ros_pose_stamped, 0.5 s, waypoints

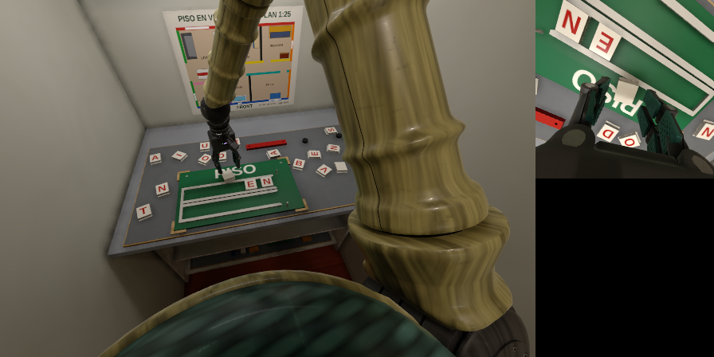R 700 -135 101, -1 -1 -100, -1 100 -1, 57. Head -25 48. Camera 123 -34 649, 61 -28 -74, -42 -91 0
pose: {position: {x: 0.7000, y: -0.1346, z: 0.1006}, orientation: {x: 0.003, y: -1.000, z: 0.003, w: 0.006}}
gripper: {position: 0.0570}
head: {pan: -0.436, tilt: 0.839}

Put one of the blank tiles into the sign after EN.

pose: {position: {x: 0.7055, y: -0.1326, z: 0.0824}, orientation: {x: 0.012, y: -1.000, z: 0.004, w: 0.003}}
